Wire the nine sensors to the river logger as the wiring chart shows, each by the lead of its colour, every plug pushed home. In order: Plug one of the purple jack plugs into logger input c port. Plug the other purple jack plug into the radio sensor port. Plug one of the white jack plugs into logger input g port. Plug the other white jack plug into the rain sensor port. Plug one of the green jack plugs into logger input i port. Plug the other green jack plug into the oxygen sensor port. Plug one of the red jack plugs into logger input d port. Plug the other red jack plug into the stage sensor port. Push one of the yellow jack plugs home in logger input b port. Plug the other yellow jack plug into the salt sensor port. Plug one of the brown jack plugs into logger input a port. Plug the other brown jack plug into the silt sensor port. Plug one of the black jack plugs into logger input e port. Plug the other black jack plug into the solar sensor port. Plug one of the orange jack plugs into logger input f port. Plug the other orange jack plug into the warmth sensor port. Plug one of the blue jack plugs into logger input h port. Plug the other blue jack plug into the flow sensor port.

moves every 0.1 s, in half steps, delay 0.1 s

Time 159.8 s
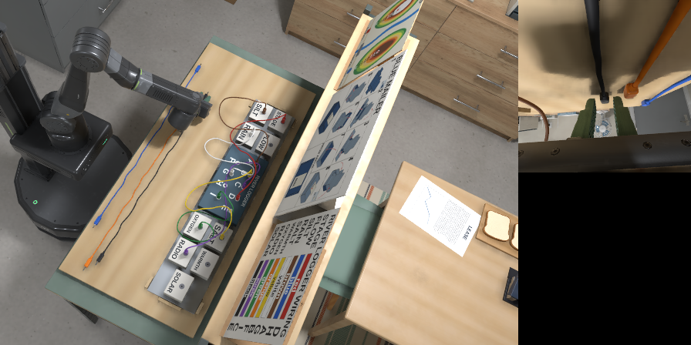C564 R513907511534558574409500542023e426808479

hold
hold
hold
R500472489
R502442479497498501500
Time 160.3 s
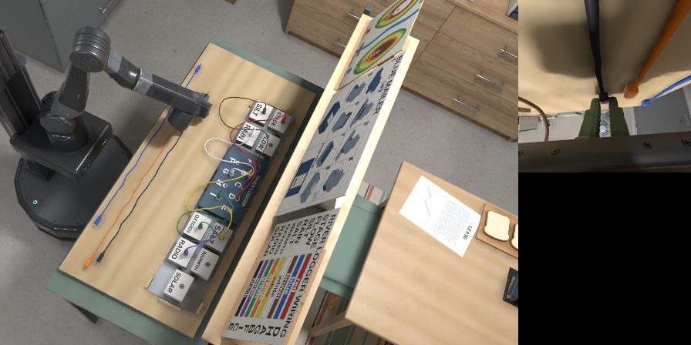C564 R513907511534558574409500542011e426808479

R504416463488490504500
R509402450477482508500
R510410444470476511500
R511426442463470511500
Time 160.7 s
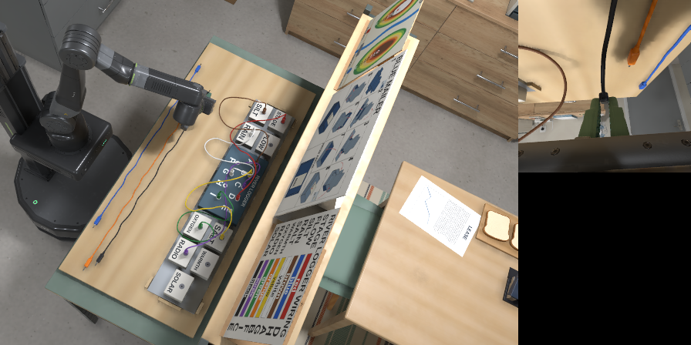C564 R514890503527565571406500535011e418805479

R511442442459468510500
R509450439460468508500
R510458437459466505500
R511462431458466502500
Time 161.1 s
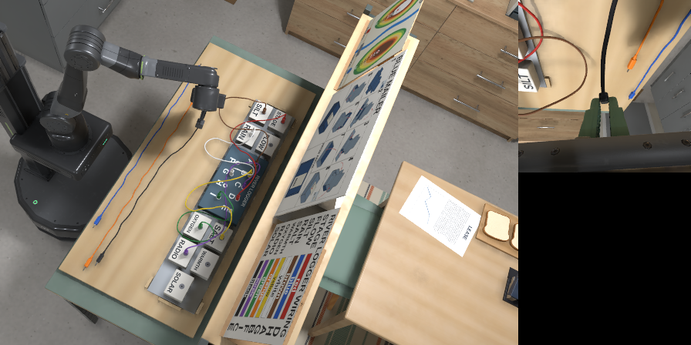C564 R517876490507585553401500513011e423807479

R512466427460466499500
R513470425460464497500
R512476423461464495500
R513480419463464491500
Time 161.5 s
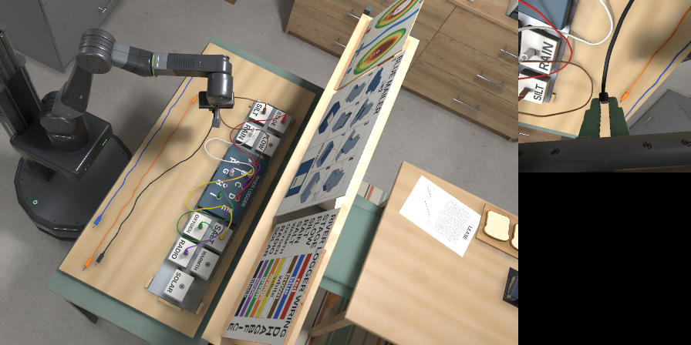C564 R519868474497597525401500487011e430810480

R516484414463462489500
R514488411464462488500
R515492409466462484500
R517494405466460482500
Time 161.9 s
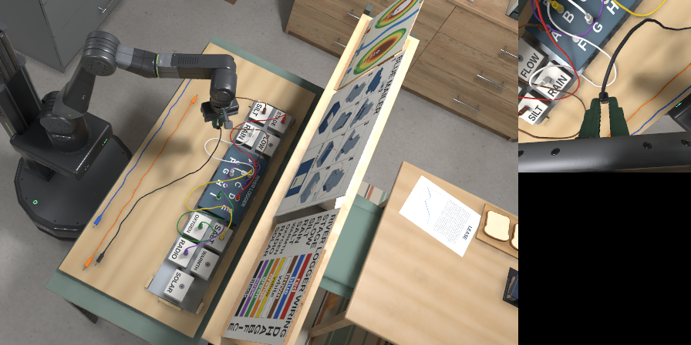C564 R523864455502600497408500460011e432811479

R517498403469460481500
R520502402471458480500
R521508401475458477500
R521514401477458476500
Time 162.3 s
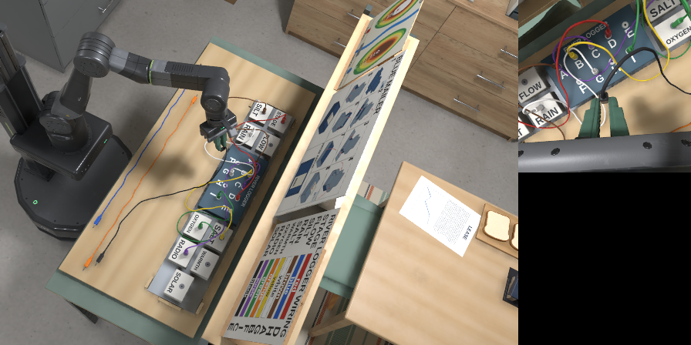C564 R527864434519596478424500435011e428809476

R521524399480458475500
R524538398482460475500
R524560402487468480500
R524578413491476485500
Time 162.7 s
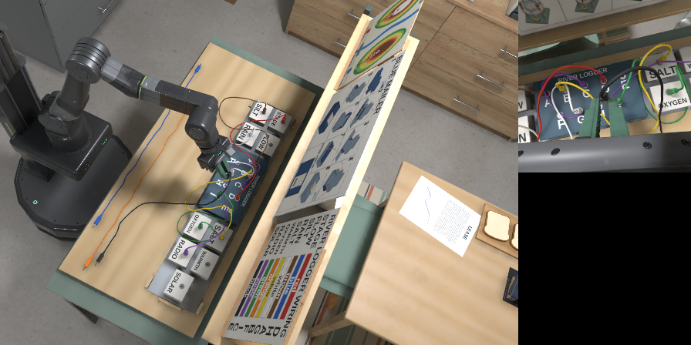C564 R532869411544586474448500415011e425808469

R520586439
R514582465499496497500
R509562484
R502540494
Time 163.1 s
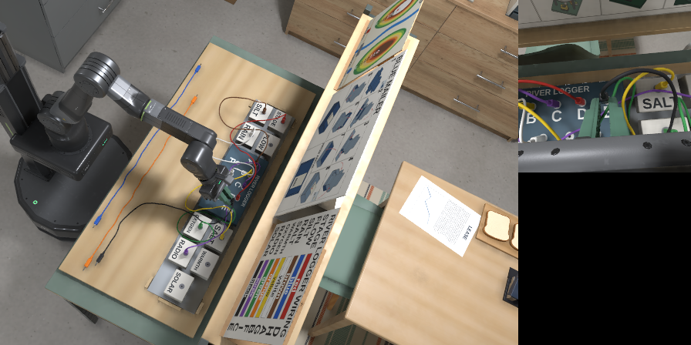C564 R537886397552582476457500410011e433813461

R500520500
hold
hold
hold
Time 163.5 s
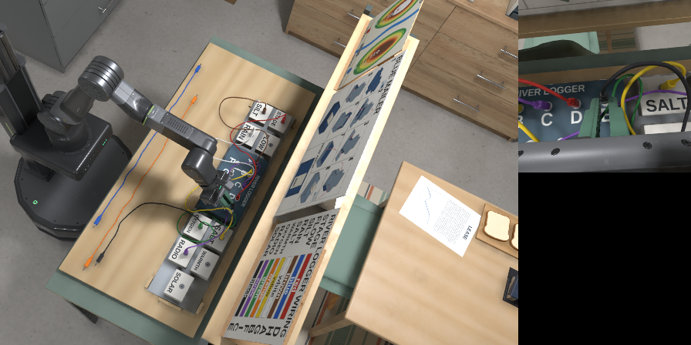C564 R538892396552582476458500409011e435814460

hold
hold
R499500502
hold
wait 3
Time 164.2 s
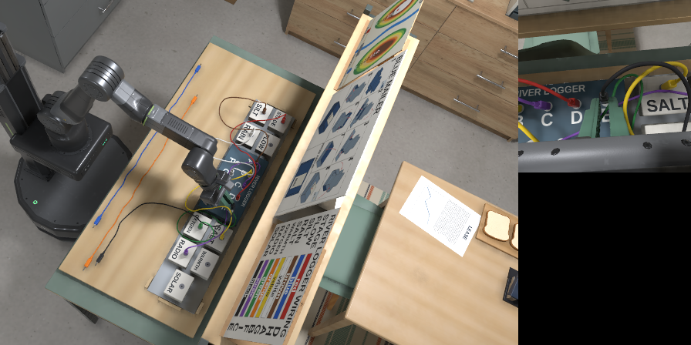C564 R538892396552582476458500409011e435814460

R498504499
R498510499
R498516499
R498520499
R498524499
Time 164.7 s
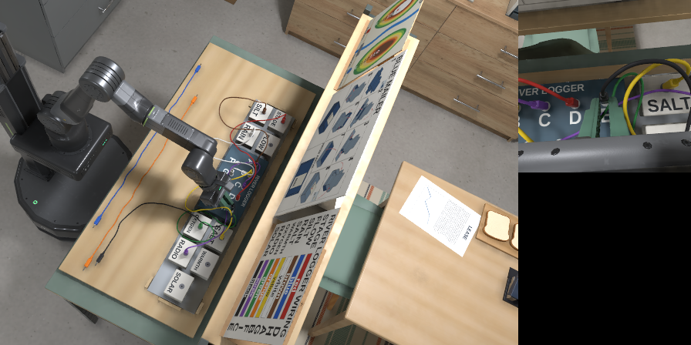C564 R538894396552582476458500409011e435815460

R497526501
R497530501
R497532501
hold
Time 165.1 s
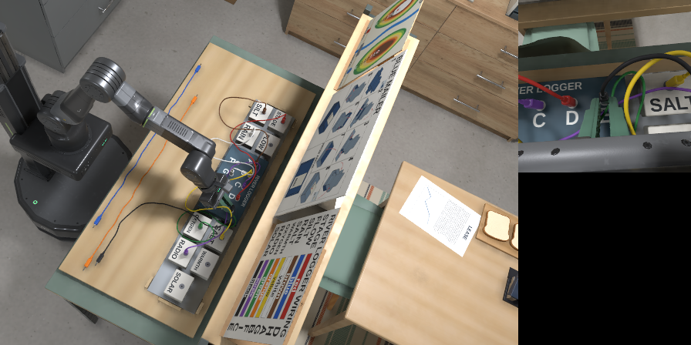C564 R538897396553581475458500409011e436815460

R497518501
R497508501
R497498501
R497496501501500503500
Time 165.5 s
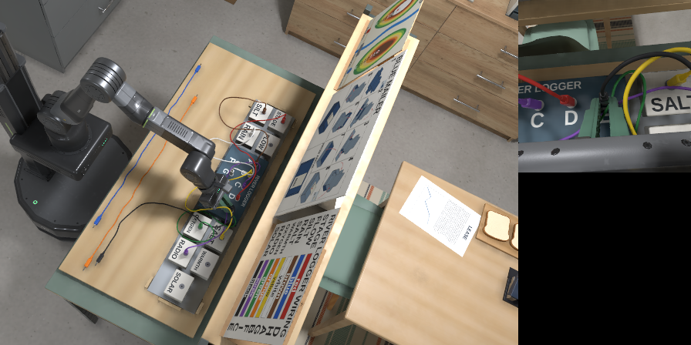C564 R538898396553581475458500409011e436815459

hold
hold
hold
R497496501500500500519
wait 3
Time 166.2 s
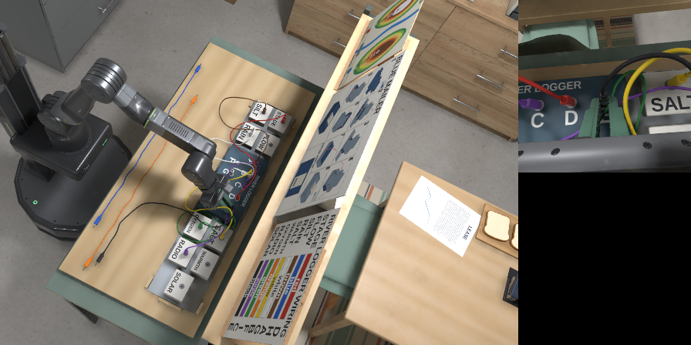C564 R538898396552582476458500409011e436815459

hold
hold
R497496501
R484478507
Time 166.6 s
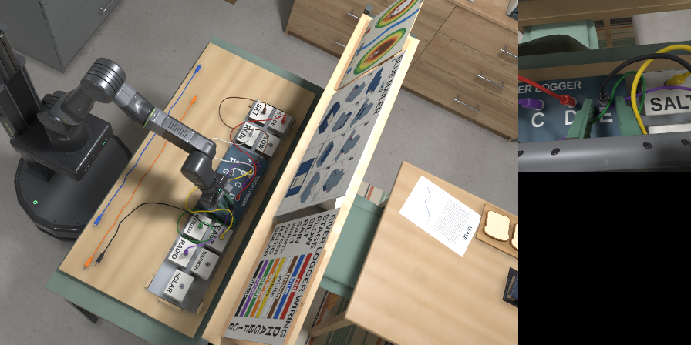C564 R538898396552582476458500409029e436815459

R469454513
R448430516501496503500
R430414513501490507500
R419420498505480515500
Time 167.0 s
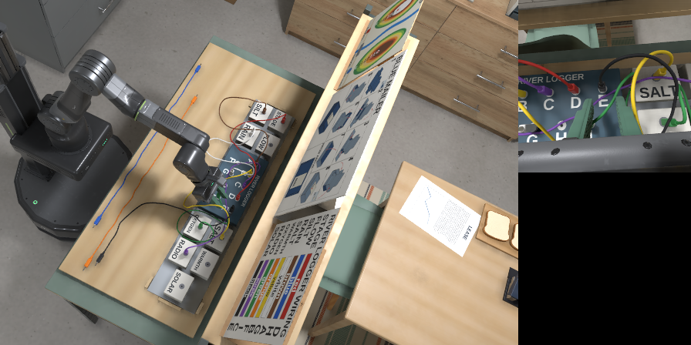C564 R529886398552583477460500409030e429811462

R416434479508468523500
R420456470510462530500
R423474471506460533500
R426486470504460534500
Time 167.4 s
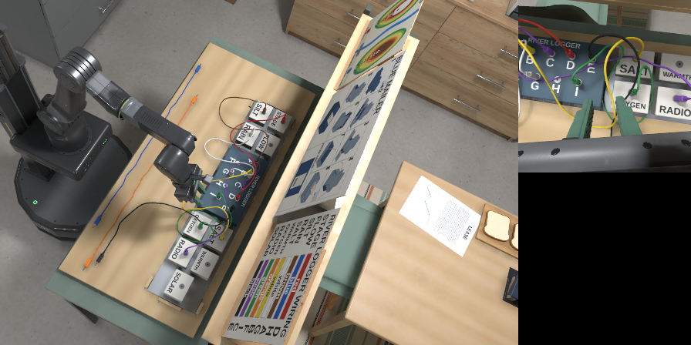C564 R511873394540592492483499402030e419807461

R424490469504462534500
R426496470501464535500
R428500471497464535500
R428502471494464536500
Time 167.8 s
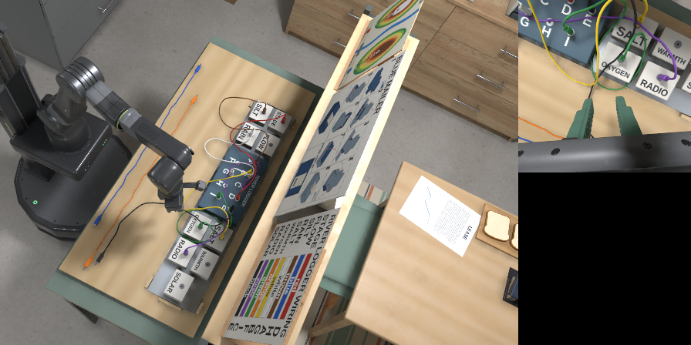C564 R495872388516599502512500401030e422810455

R430502472491464537500
R433504473487464538500
R436508472485466537500
R438510473483468536500
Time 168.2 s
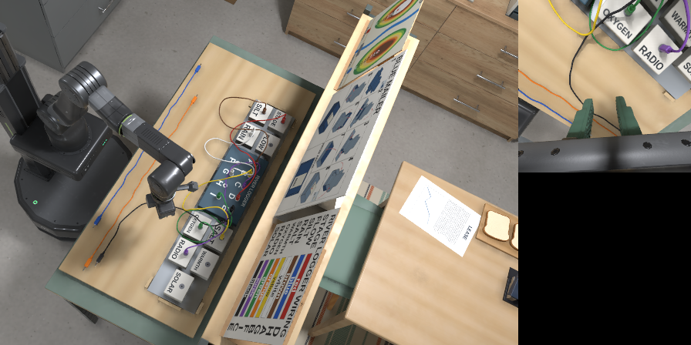C564 R480872381489599495538499408030e424811452

R439512475481468537500
R441516476477468536500
R443518475476468533500
R445520476474468533500
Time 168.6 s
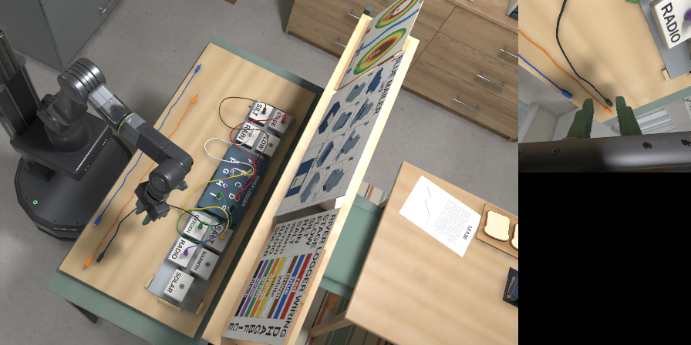C564 R466875375467591475559500420030e423810454

R447524476470470531500
R446528478469470528500
R446534478470470527500
R438546473469472524500
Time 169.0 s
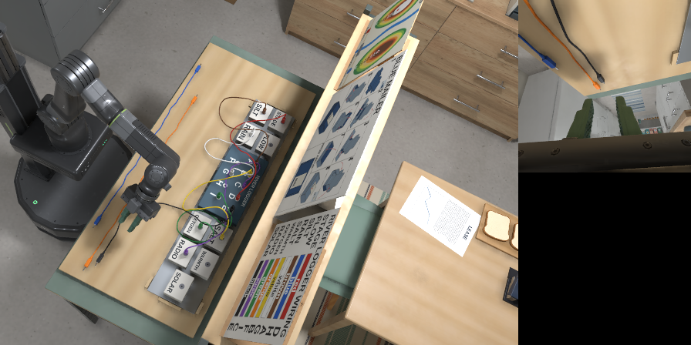C564 R454881370456574448576500436030e418808459

R431558472471476518500
R440556478482484512500
R457546485
R477526493
